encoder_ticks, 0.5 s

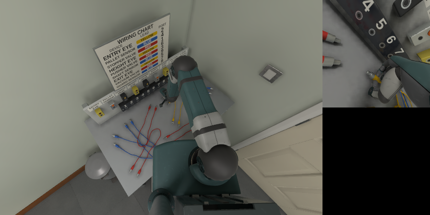R joints -13 76 95 -33 -18, 607 129 -3, 15 -15 -98, 89 45 7, 4, tips 17 32 105, 18 59 107, 6 43 73. Torso joints 858. Camera 5 172 941, 47 -1 -88, -2 -100 0
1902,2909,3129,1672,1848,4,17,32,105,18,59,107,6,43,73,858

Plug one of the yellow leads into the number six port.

1921,2919,3138,1648,2248,2,17,34,106,18,56,107,7,43,67,859
